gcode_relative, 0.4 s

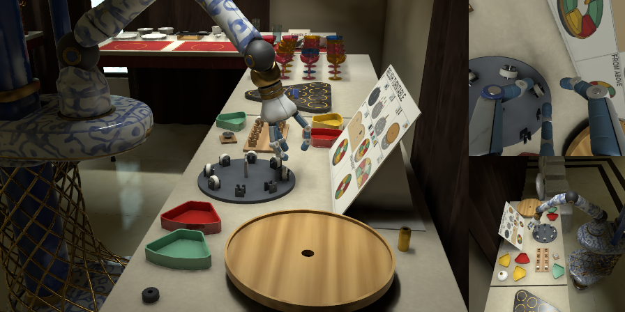R 642 -73 89, 31 2 -95, 52 -84 16, 50, tips 0 -33 146, 29 16 147, -28 16 147. Base. Camera 715 -1252 574, -17 90 -39, 98 17 -2

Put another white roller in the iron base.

G91 G1 X6.0 Y94.6 Z14.9 A0.4 B-0.3 C20.0 S50.2
